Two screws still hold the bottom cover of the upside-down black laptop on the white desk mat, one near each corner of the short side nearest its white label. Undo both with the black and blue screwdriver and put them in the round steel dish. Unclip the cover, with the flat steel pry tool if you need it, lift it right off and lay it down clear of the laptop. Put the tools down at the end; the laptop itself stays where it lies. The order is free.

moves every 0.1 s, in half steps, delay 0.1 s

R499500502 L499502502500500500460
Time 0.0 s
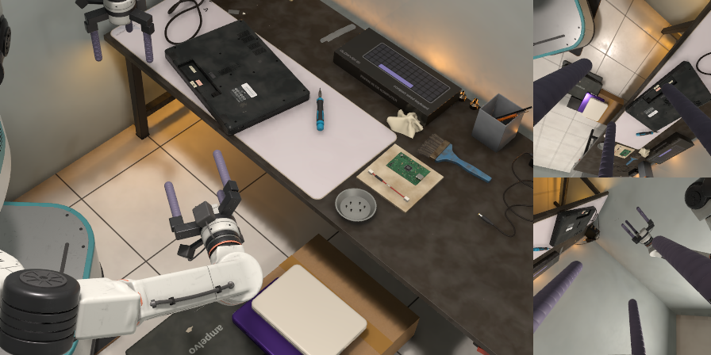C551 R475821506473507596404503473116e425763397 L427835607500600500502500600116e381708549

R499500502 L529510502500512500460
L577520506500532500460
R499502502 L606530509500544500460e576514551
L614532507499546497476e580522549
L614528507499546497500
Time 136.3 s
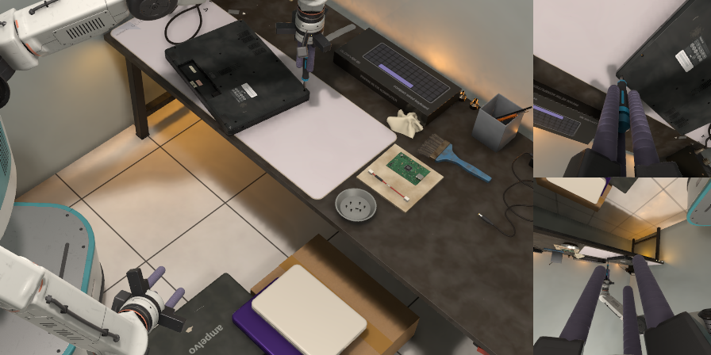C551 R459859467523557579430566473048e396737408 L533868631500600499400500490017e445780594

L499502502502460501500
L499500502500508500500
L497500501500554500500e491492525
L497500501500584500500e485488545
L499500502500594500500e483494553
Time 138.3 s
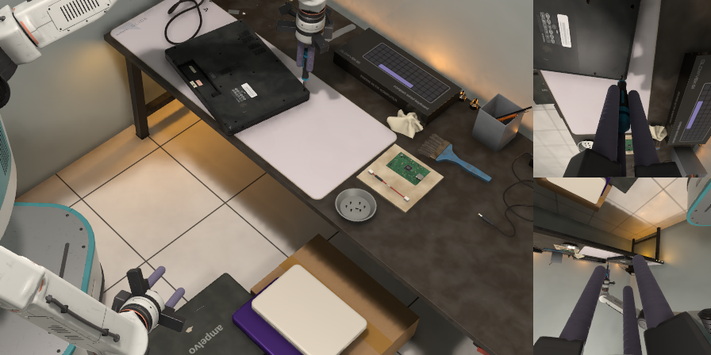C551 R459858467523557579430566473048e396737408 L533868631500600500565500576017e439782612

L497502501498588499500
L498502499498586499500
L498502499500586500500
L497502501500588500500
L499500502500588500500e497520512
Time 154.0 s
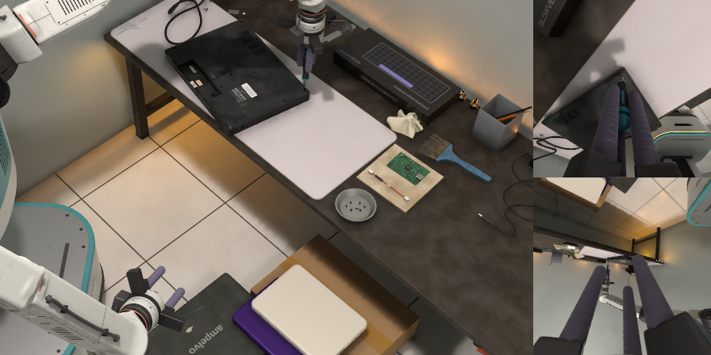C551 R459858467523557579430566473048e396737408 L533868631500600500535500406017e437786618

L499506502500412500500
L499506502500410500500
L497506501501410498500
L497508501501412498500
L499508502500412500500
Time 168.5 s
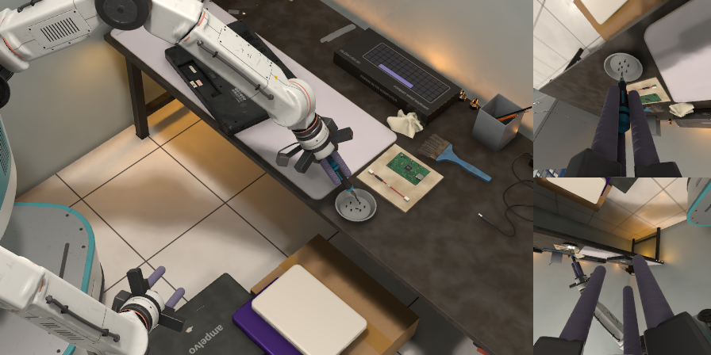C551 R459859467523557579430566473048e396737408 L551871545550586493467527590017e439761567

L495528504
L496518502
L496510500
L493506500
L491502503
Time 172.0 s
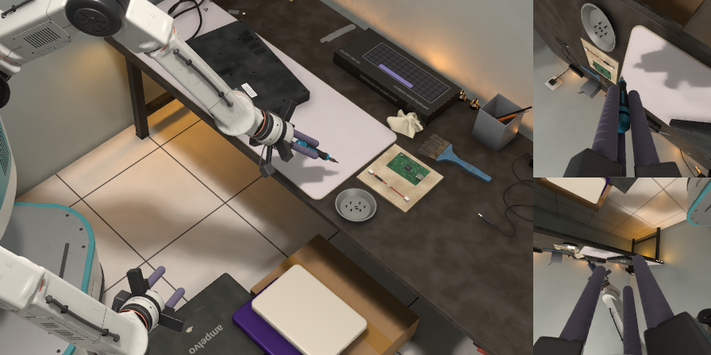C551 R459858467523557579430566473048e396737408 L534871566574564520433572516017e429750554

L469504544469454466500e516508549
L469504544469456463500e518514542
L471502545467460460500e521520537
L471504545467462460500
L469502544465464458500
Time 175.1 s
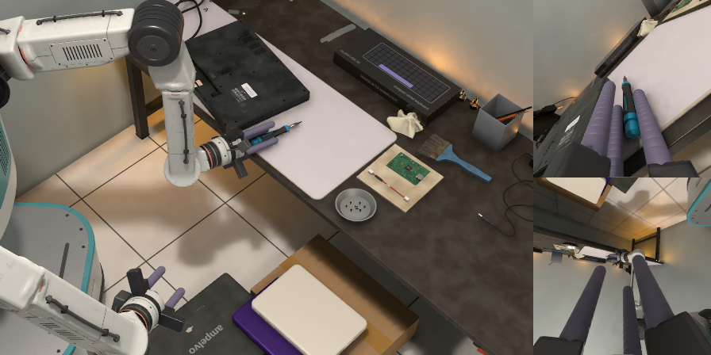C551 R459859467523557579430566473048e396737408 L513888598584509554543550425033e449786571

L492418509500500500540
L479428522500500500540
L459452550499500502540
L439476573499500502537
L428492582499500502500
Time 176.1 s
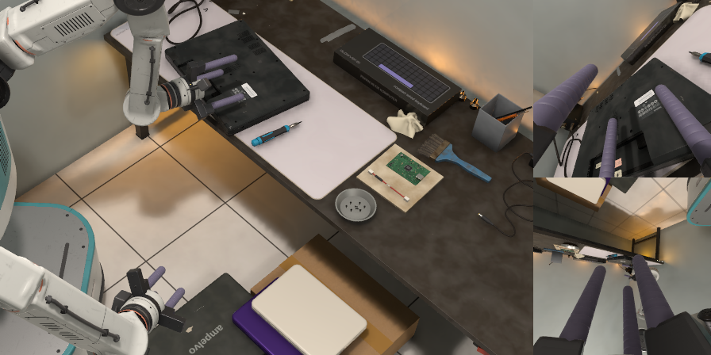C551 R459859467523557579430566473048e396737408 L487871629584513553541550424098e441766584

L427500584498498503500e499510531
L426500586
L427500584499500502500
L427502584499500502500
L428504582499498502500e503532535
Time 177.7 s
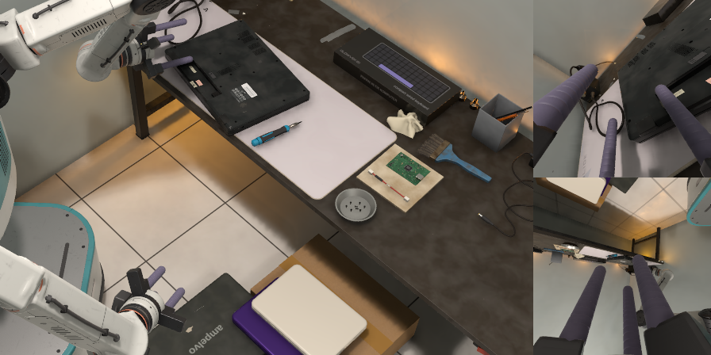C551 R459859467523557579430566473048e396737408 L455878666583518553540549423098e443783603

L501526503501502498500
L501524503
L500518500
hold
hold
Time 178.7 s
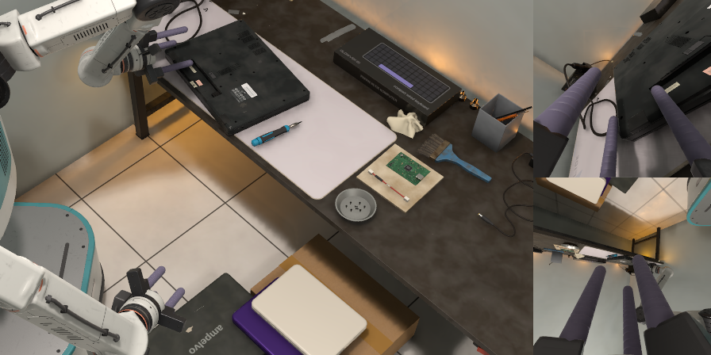C551 R459859467523557579430566473048e396737408 L455883666583517553539550422086e444789605

L499502502498500499490
L499502502498500499490
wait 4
L498502499503500492500
L497500498507500485500
L496500500507500485500
L496500500506500487500
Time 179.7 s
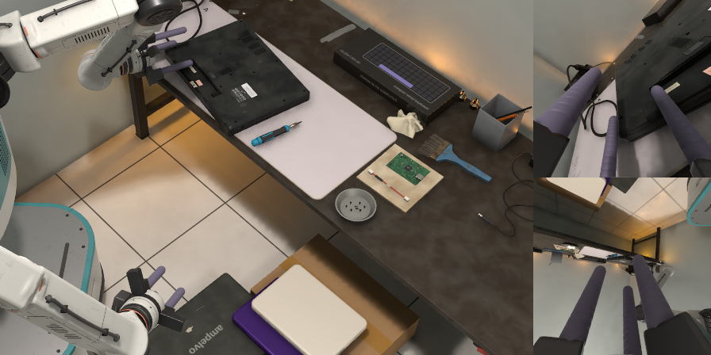C551 R459859467523557579430566473048e396737408 L455883665584510554542550424085e446796603

L496500500506500487500
L498500499508500491500
L498500499508502491500
L498498499507502493500
L497500498507502493500
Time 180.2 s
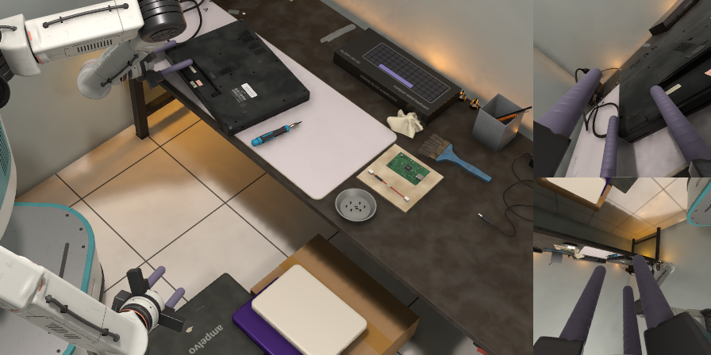C551 R459858467523557579430566473048e396737408 L454882665584500554547549427084e448802601

L497500501506500494490
L499496502503502499500
L501492503498502503500
L502488501496500507500
L499486502494500506500
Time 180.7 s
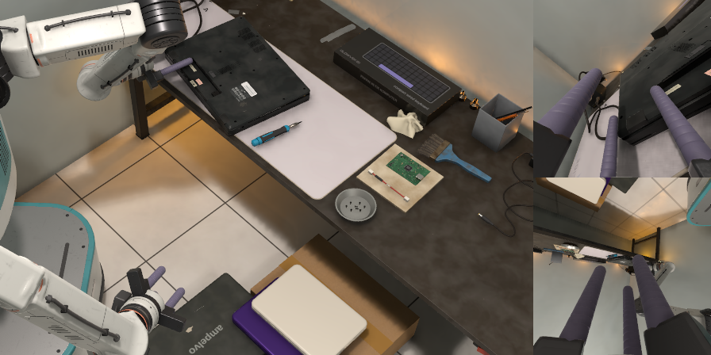C551 R459859467523557579430566473048e396737408 L454881665584498554547550428083e448803600

hold
L499498502
hold
hold
hold
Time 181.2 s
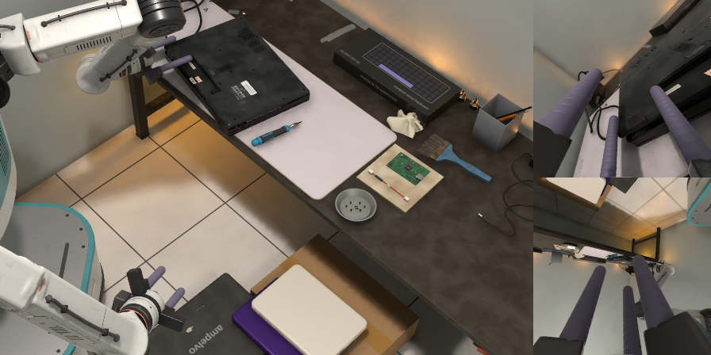C551 R459859467523557579430566473048e396737408 L454879665584502554545551427083e447798601

L500500500498500496500
L500486500
L499458502e499460487
L504440493e496442476
L515438481500500496500e492428476
L534450462e487422475
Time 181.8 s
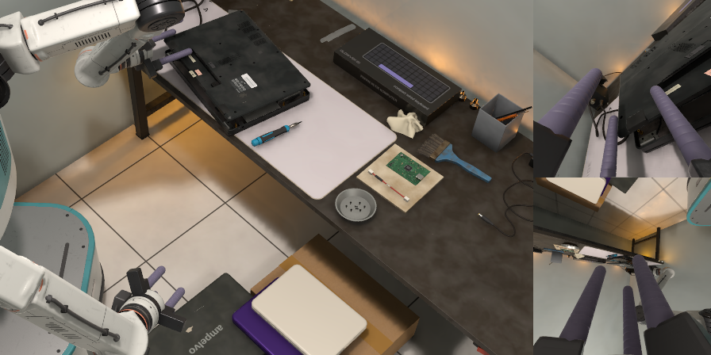C551 R459859467523557579430566473048e396737408 L455869664584502554545550426083e446785597

L553462439e484420466
L566472423499502497500e480424464
L568478420498504496500e480436468
L568484420e483446468
L569484418499504497500e482454472
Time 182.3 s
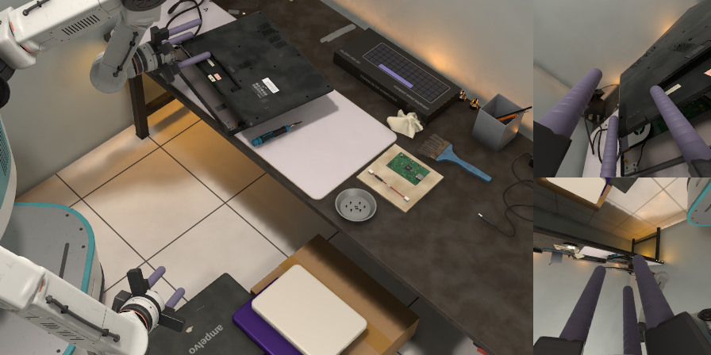C551 R459859467523557579430566473048e396737408 L471860645584502554546550427083e440766588

L571484419499504497500e484458473
L570484421498504496500e485464479
L569484418e487472480
L569482418498504496500e489476481
L568482420e491482480
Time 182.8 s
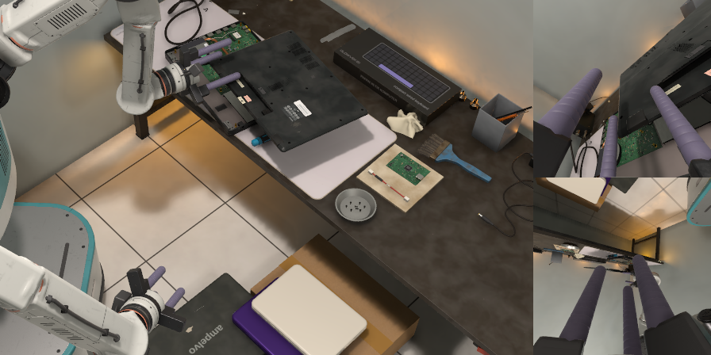C551 R459859467523557579430566473048e396737408 L488856625585502553545550426083e436757584

L568484420499504497500e496486481
L569484418e500494478
L569482418498504496500e502498478
L568482420e503502476
L568482420e506506475
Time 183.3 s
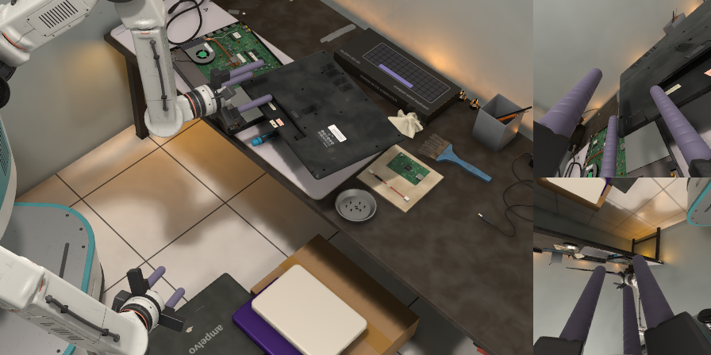C551 R459859467523557579430566473048e396737408 L508851602585502552544550425083e434754578

L568484420499504497500e509510475
L568484420e512514474
L568482420e514518471
L567482417e514520471
L567482417498504496500e516524472
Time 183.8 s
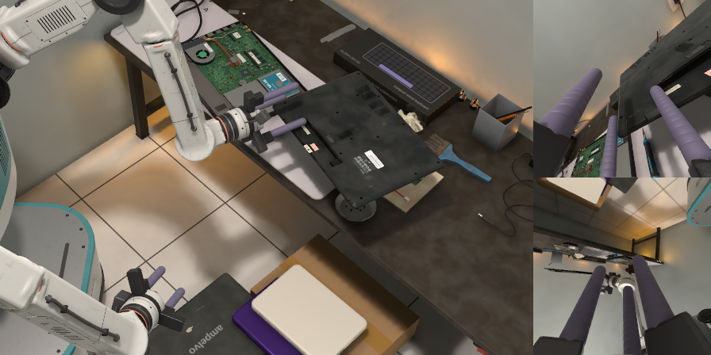C551 R459859467523557579430566473048e396737408 L527847580586503551543550425083e436757571

L568484420e517528470
L568482420499504497500e517532466
L568482420e517536463
L568482420e518542464
L568482420498504496500e519548462
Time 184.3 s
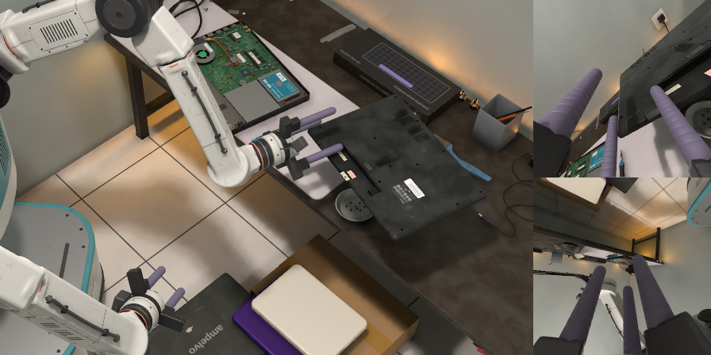C551 R459859467523557579430566473048e396737408 L548842555587503550542550424083e441766560

L568482420e518552461
L568482420499504497500e516560456
L565482425
L559484431
L553484436498504496500
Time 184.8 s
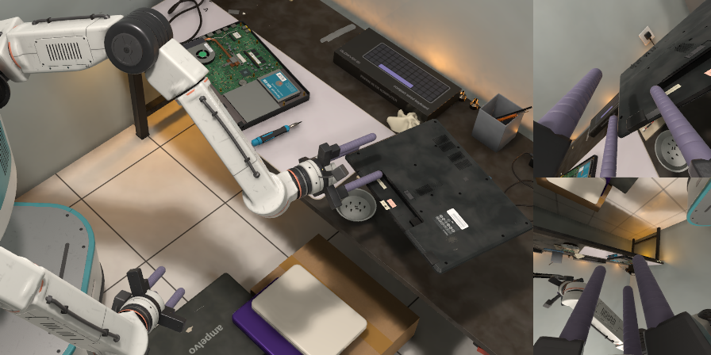C551 R459859467523557579430566473048e395737408 L566837533587504549541550424083e445781549

L543488447
L536488459
L533490464
L530490465
L518492476
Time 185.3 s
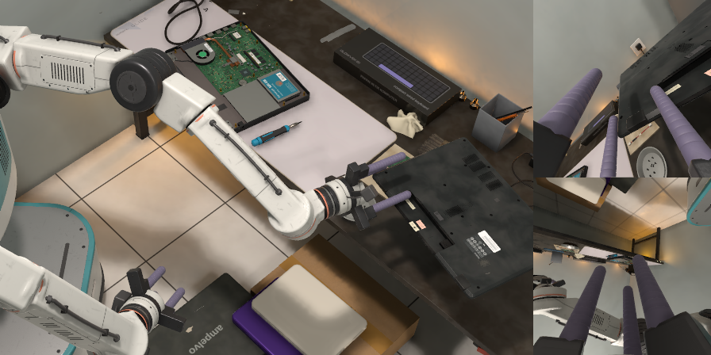C551 R459859467523557579430566473048e395737408 L577835520587504548540550423083e446794542

L504496493
hold
hold
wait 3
L496498502
L494496501
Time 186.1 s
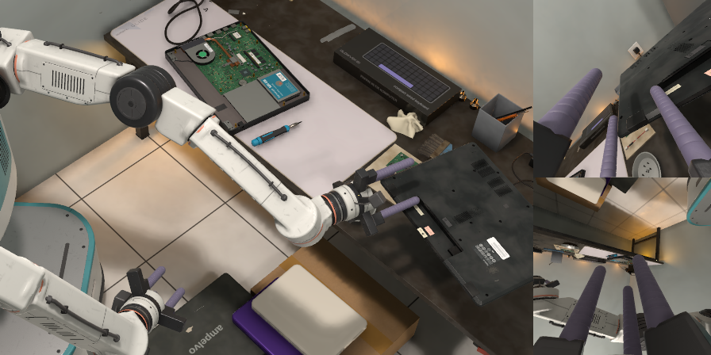C551 R459859467523557579430566473048e395737408 L580834517588503548540550423083e445800539

hold
hold
L498500503
hold
R497508501e508508505 L496506502e500520496
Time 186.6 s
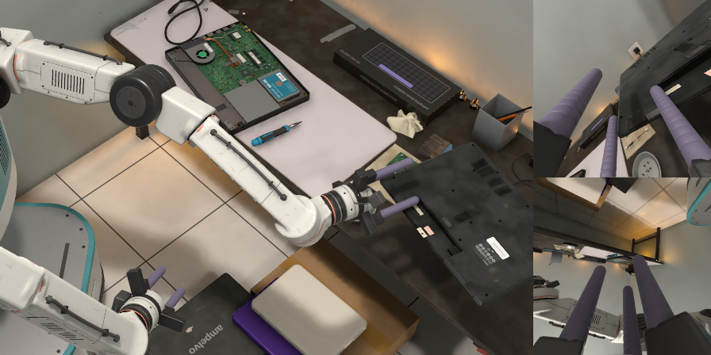C551 R459859467523557579430566473048e395737408 L579834517588503548540550423083e445800539

R497520501e508520505 L496518502e499530494
R499532502e506534502 L498530503e499546494
R499540502e507544497 L497538501e500556496
R499548502e512552493 L497548501e500562496
R500552500e513552491 L496550502e499562494
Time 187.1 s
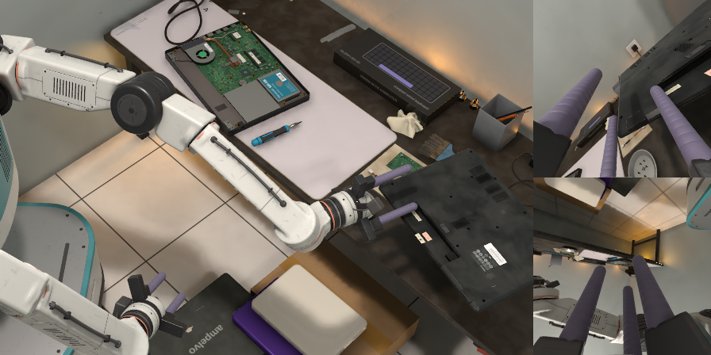C551 R459865467523557579430566473048e396743409 L579840517588503548540550423083e445806539

R500546500e509548497 L497544501e499558494
R499540502e506544499 L496538502e500554496
R499540502e506544499 L498538503e500554496
R499542502e506546499 L498540503e500556496
R499542502e506546499 L497540501e500556496
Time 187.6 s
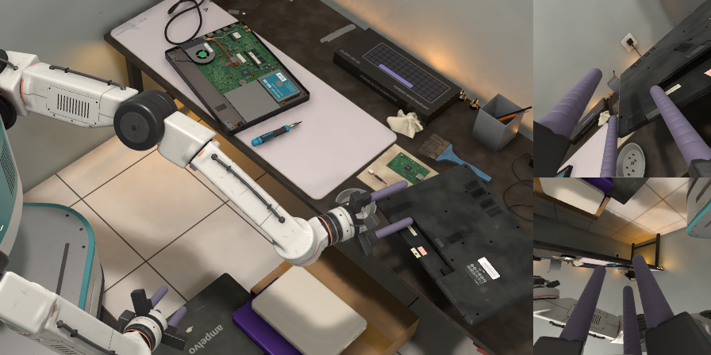C551 R459879467523557579430566473048e397757408 L579854517588503548540550423083e445821538

R497542501e506546499 L497540501e500554496
R497540501e506544499 L498540503e500554496
R499538502e503542499 L498536503e499552497
R499540502e504544498 L497536501e499552497
R500542500e507546497 L497538501e500554496
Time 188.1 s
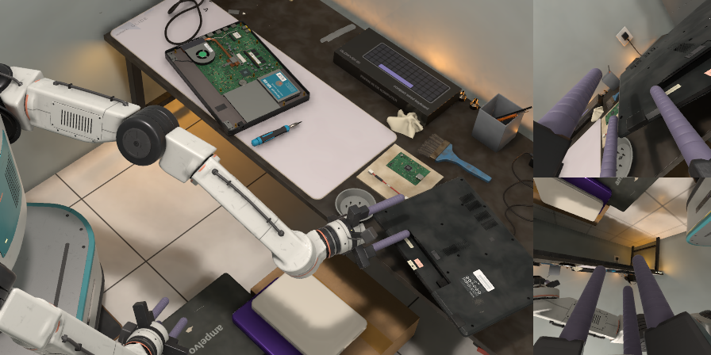C551 R459890467523557579430566473048e397768408 L579865517588503548540550423083e445832539

R500540500e506544499 L497540501e499554494
R499540502e506544499 L498540503e500554496
R499540502e504542500 L498536503e499552497
R499534502e501540503 L498532503e499546497
R498524499e495532504 L497522501e499540497
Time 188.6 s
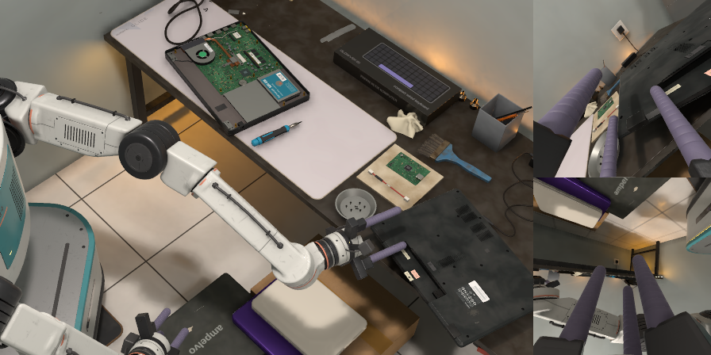C551 R459900467523557579430566473048e397777408 L579875517588503548540550423083e445841538

R498512499e499518502 L497510501
R499504502e506508499
Re509504497
L497500501
hold
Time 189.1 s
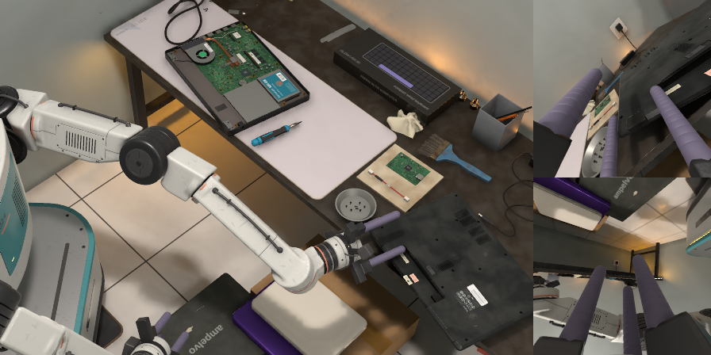C551 R459903467523557579430566473048e396781409 L579879517588503548540550423083e445845539

hold
L499510502497500501500
L502528504496500507500
L504534505495500508500
L501528506493500507500
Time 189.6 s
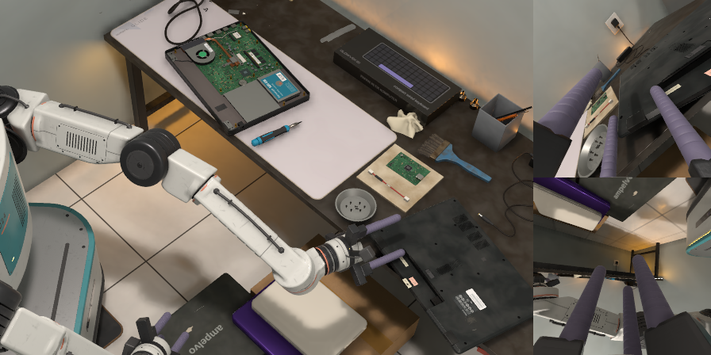C551 R459903467523557579430566473048e396781409 L580882517587508548538550422083e445846539

L499524502492502509500
L499526502493502515500
L499520502494500513500
hold
hold
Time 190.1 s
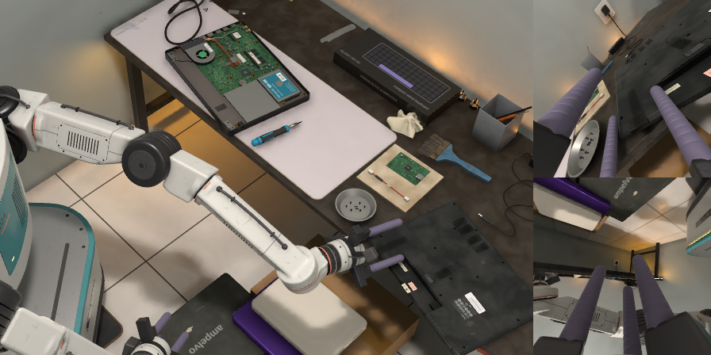C551 R459903467523557579430566473048e396781409 L581887518587517547534549420084e446849539

L498504503501500503514
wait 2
L496504502
L496502502
L496500502
L494492501
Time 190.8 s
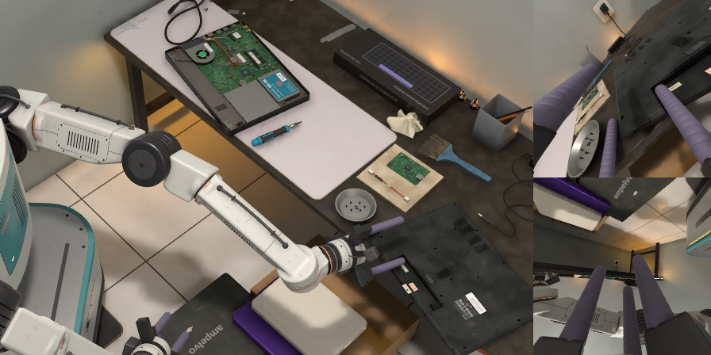C551 R459903467523557579430566473048e396781409 L581887518587518547534549420098e446849540

L489472498
L484450495
L474446488499500502500
L460454481496500507500
L445462472492500512500
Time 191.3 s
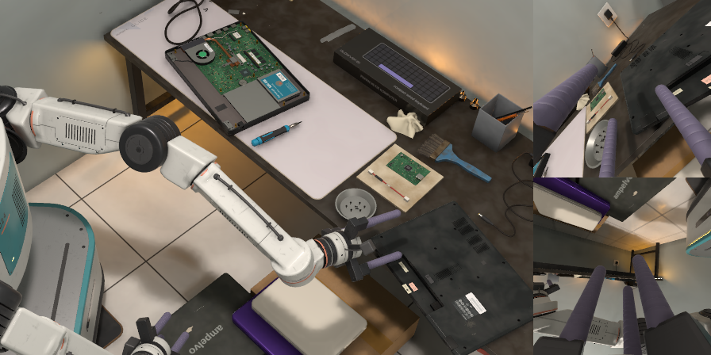C551 R459903467523557579430566473048e396781409 L576878515586519547533549419098e446839541

L435468468492500516500
L428474464491500518500
L427476462490498520500
L428476464490498520500
L436478466489498517500
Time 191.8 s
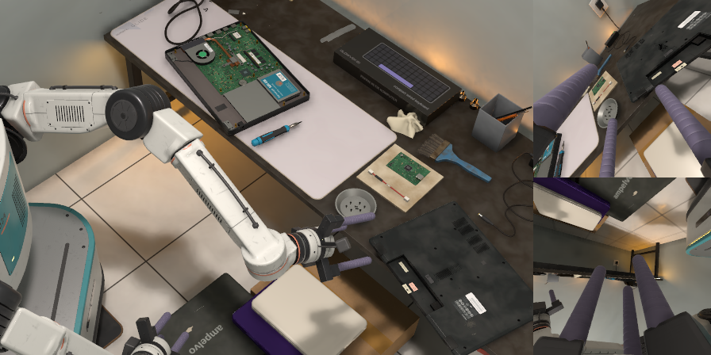C551 R459903467523557579430566473048e396781409 L558870506582536544525547415098e441818545

L461488480494500510500
L487498494
hold
L499500502
hold
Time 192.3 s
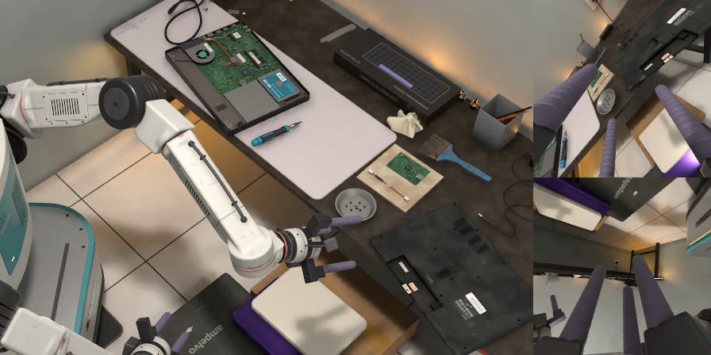C551 R459903467523557579430566473048e396781409 L551867502580542543522545414098e438812546

hold
hold
hold
hold
hold
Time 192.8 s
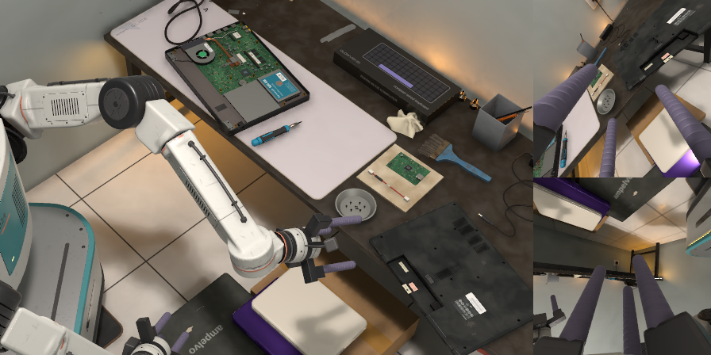C551 R459903467523557579430566473048e396781409 L551867502580542543522545414098e438812546

hold
hold
hold
hold
hold
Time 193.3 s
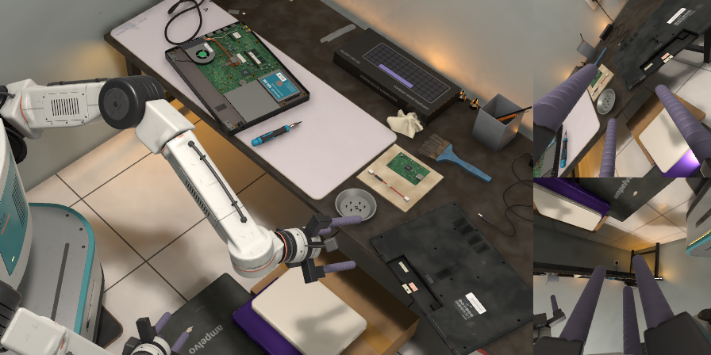C551 R459903467523557579430566473048e396781409 L551867502580542543522545414098e438812546

done
